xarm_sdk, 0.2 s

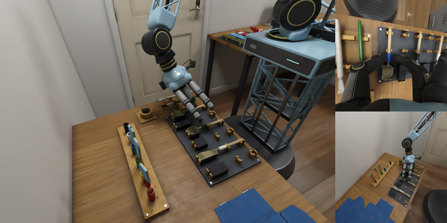R 571 48 63, -35 26 -90, -1 96 28, 20, tips 0 -23 175, 30 125 157, 0 21 179, -30 125 157. Camera 861 539 495, -28 -72 -64, -92 40 -4
arm.set_servo_cartesian([571.1, 47.5, 63.1, 162.9, -19.7, -173.7])
arm.set_gripper_position(112)
arm.move_thumb(0.0, -22.6, 175.3)
arm.move_index(30.3, 124.8, 156.9)
arm.move_middle(0.0, 20.8, 178.6)
arm.move_ring(-30.3, 124.8, 156.8)

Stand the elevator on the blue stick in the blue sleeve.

arm.set_servo_cartesian([574.2, 47.3, 52.0, 162.9, -19.7, -173.7])
arm.set_gripper_position(102)
arm.move_thumb(0.0, -23.0, 175.4)
arm.move_index(30.3, 124.0, 157.4)
arm.move_middle(0.0, 17.8, 178.6)
arm.move_ring(-30.3, 124.5, 157.0)
